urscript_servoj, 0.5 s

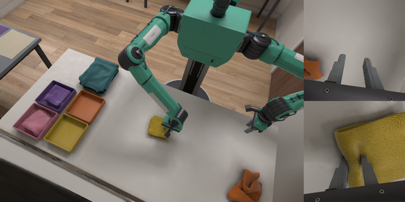R joints 98 7 -125 90 -84 66 -104, 556 -20 22, 1 -18 -98, 6 -98 18, 26. L joints 88 80 -85 128 91 -85 -47, 445 363 193, 9 -10 -99, -99 8 -9, 34. Torso joints 610. Base. Camera 977 18 1049, -47 -17 -86, -40 91 4
servoj([1.7072, 0.1221, -2.1851, 1.5750, -1.4652, 1.1516, -1.8177]) # right
rq_move(196) # right
servoj([1.5302, 1.3968, -1.4911, 2.2268, 1.5892, -1.4752, -0.8271]) # left
rq_move(177) # left
set_torso([0.610])
set_base([0.000, 0.000, 0.0000])

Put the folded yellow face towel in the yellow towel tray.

servoj([1.7047, 0.1775, -2.1725, 1.6098, -1.4799, 1.0995, -1.8331]) # right
rq_move(218) # right
servoj([1.5303, 1.3962, -1.4911, 2.2254, 1.5894, -1.4754, -0.8277]) # left
set_base([0.000, 0.000, 0.0001])
